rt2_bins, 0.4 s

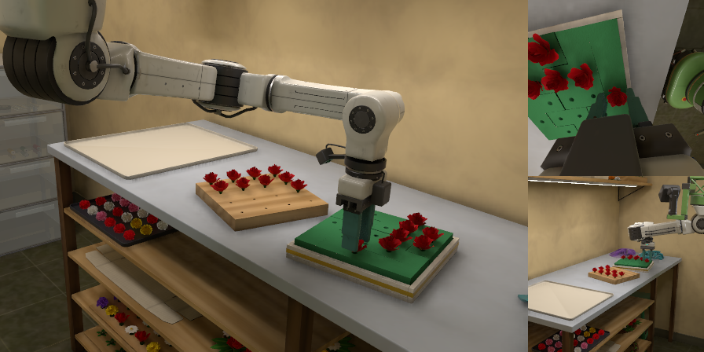R 736 -252 69, 0 1 -100, -98 -19 0, 38. Base. Camera 9 -755 484, 66 67 -33, 73 -69 4

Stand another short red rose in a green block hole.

0 151 171 143 127 129 110 152 128 128 128
